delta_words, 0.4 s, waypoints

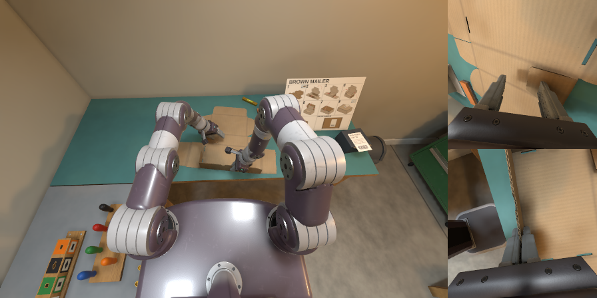R 49 819 368, -37 93 5, 9 -2 100, 7. L -35 829 571, 49 86 14, -87 47 17, 60. Base. Head -2 60. Camera 1628, 0 86 51, 100 0 0

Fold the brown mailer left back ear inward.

R left 2 down 5 ccw 1 open 28 L left 15 up 35 away 7 tipaway 1 cw 1 tipleft 1 open 1 B500500500 E500499
